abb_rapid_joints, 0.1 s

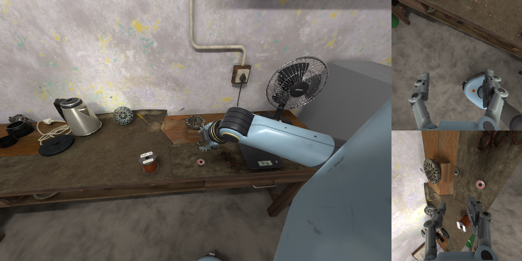R joints -27 23 120 -5 -59 -42, 352 -381 173, 59 -26 -77, -65 41 -64, 48. L joints 11 10 106 20 -95 162, 489 247 241, 34 -18 -92, -41 -91 3, 104. Torso joints 625. Camera 125 -65 553, 49 -58 -65, -77 -64 0
T_ROB_R: MoveAbsJ [-27.0,22.6,120.1,-5.3,-58.9,-42.0], vmax, fine, tool0;
T_ROB_R: g_MoveTo 48.4;
T_ROB_L: MoveAbsJ [10.6,9.6,105.7,20.0,-94.9,161.8], vmax, fine, tool0;
T_ROB_L: g_MoveTo 104.0;
Set_torso [624.8];

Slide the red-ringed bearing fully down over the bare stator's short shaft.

T_ROB_R: MoveAbsJ [-26.9,22.3,119.7,-5.5,-58.6,-42.3], vmax, fine, tool0;
T_ROB_L: MoveAbsJ [10.5,9.6,105.4,20.0,-94.4,161.7], vmax, fine, tool0;
